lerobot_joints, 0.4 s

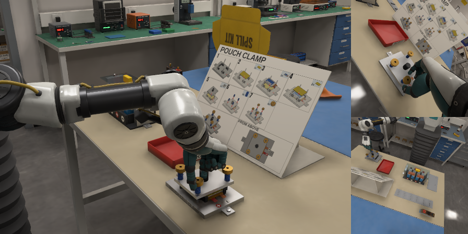R joints 21 52 63 75 -68 -51, 458 -568 75, -1 0 -100, 91 42 0, 22, tips 15 22 124, 15 72 125, 6 45 72, -10 41 64, -21 40 58. Torso joints 415. Base. Camera 48 -1098 514, 50 77 -40, 83 -55 -1
{"j1.pos": 21.1, "j2.pos": 51.6, "j3.pos": 63.0, "j4.pos": 74.7, "j5.pos": -68.1, "j6.pos": -50.5, "grip.pos": 23, "thumb_x.pos": 15.2, "thumb_y.pos": 21.6, "thumb_z.pos": 124.3, "index_x.pos": 15.4, "index_y.pos": 72.3, "index_z.pos": 125.4, "middle_x.pos": 6.1, "middle_y.pos": 44.8, "middle_z.pos": 71.7, "ring_x.pos": -9.6, "ring_y.pos": 41.4, "ring_z.pos": 64.3, "little_x.pos": -21.3, "little_y.pos": 40.0, "little_z.pos": 58.2, "t1.pos": 415.5, "forward.pos": 0.0, "left.pos": 0.0, "turn_left.pos": 0.0}

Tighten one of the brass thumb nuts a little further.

{"j1.pos": 20.1, "j2.pos": 53.1, "j3.pos": 65.9, "j4.pos": 75.4, "j5.pos": -68.1, "j6.pos": -48.2, "grip.pos": 25, "thumb_x.pos": 15.0, "thumb_y.pos": 19.7, "thumb_z.pos": 124.3, "index_x.pos": 15.2, "index_y.pos": 73.3, "index_z.pos": 125.4, "middle_x.pos": 6.2, "middle_y.pos": 43.7, "middle_z.pos": 73.5, "ring_x.pos": -9.6, "ring_y.pos": 40.4, "ring_z.pos": 65.7, "little_x.pos": -21.4, "little_y.pos": 39.2, "little_z.pos": 59.7, "t1.pos": 415.5, "forward.pos": 0.0, "left.pos": 0.0, "turn_left.pos": 0.0}
